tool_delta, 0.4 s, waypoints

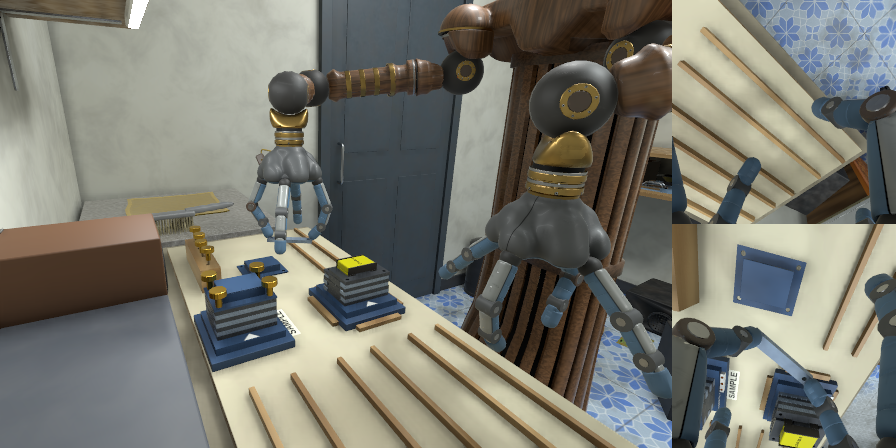R -94 266 776, 0 100 -7, 100 0 -4, 75, tips 0 -46 178, 116 0 177, 0 49 179, -115 0 177. L 255 276 435, 0 100 0, 87 0 49, 88, tips 0 54 179, 146 0 158, 0 -54 179, -146 0 157. Camera 391, 1 31 95, 100 -2 0

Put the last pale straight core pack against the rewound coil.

R444592503496497453485t500512496m500481493r500500500 L500500500500500500499t500501500i501500500m500500500r500500501
